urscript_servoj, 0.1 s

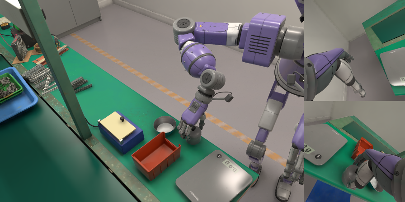R joints -41 97 64 136 45 -72 82, 451 -314 50, 0 -1 -100, 94 -34 0, 58, tips 15 9 124, 21 81 125, 4 84 125, -13 77 122. L joints 133 24 -73 100 -115 99 -110, 564 18 247, 0 0 -100, -100 0 0, 96, tips 15 12 123, 21 -106 124, 4 -106 125, -13 -107 122. Torso joints 288. Camera 1052 -37 832, -59 -45 -67, -53 84 -10
servoj([-0.7208, 1.6930, 1.1192, 2.3705, 0.7817, -1.2651, 1.4266]) # right
rq_move(101) # right
set_thumb([0.015, 0.009, 0.124]) # right
set_index([0.021, 0.081, 0.125]) # right
set_middle([0.004, 0.084, 0.125]) # right
set_ring([-0.013, 0.077, 0.122]) # right
servoj([2.3215, 0.4184, -1.2688, 1.7524, -2.0134, 1.7218, -1.9130]) # left
rq_move(0) # left
set_thumb([0.015, 0.012, 0.123]) # left
set_index([0.021, -0.106, 0.124]) # left
set_middle([0.004, -0.106, 0.125]) # left
set_ring([-0.013, -0.107, 0.122]) # left
set_torso([0.288])

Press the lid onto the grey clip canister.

servoj([-0.7341, 1.6977, 1.1054, 2.3660, 0.7583, -1.2521, 1.4415]) # right
rq_move(141) # right
set_thumb([0.017, 0.047, 0.116]) # right
set_index([0.021, 0.060, 0.122]) # right
set_middle([0.005, 0.071, 0.123]) # right
set_ring([-0.012, 0.071, 0.121]) # right
